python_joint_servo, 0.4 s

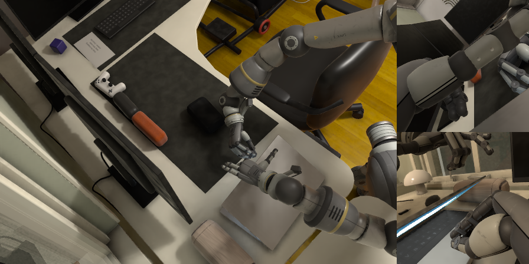R joints 102 22 -133 42 -155 -74 -76, 669 -81 74, -58 63 -53, 58 76 27, 0, tips 12 35 104, 18 43 106, 3 41 105, -10 43 102, -23 44 92. L joints 50 15 -25 102 42 -51 -18, 706 8 145, 33 -33 -88, -63 62 -47, 0, tips 104 -16 34, 16 -26 80, 4 -29 81, -11 -93 101, -30 -101 75. Torso joints 139. Camera 686 522 1252, 11 -52 -85, -98 8 -18
right.servo_j([1.785, 0.382, -2.325, 0.737, -2.710, -1.293, -1.331])
right.gripper.move(0.000)
right.move_thumb(0.012, 0.035, 0.104)
right.move_index(0.018, 0.043, 0.106)
right.move_middle(0.003, 0.041, 0.105)
right.move_ring(-0.010, 0.043, 0.102)
right.move_little(-0.023, 0.044, 0.092)
left.servo_j([0.880, 0.263, -0.433, 1.785, 0.730, -0.893, -0.313])
left.gripper.move(0.000)
left.move_thumb(0.104, -0.016, 0.034)
left.move_index(0.016, -0.026, 0.080)
left.move_middle(0.004, -0.029, 0.081)
left.move_ring(-0.011, -0.093, 0.101)
left.move_little(-0.030, -0.101, 0.075)
torso.move(0.139)

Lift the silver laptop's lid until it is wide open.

right.servo_j([1.750, 0.317, -2.301, 0.790, -2.693, -1.171, -1.365])
right.move_thumb(0.013, 0.038, 0.103)
right.move_index(0.018, 0.040, 0.105)
left.servo_j([0.944, 0.216, -0.504, 1.616, 0.729, -0.789, -0.342])
left.move_ring(-0.011, -0.094, 0.101)
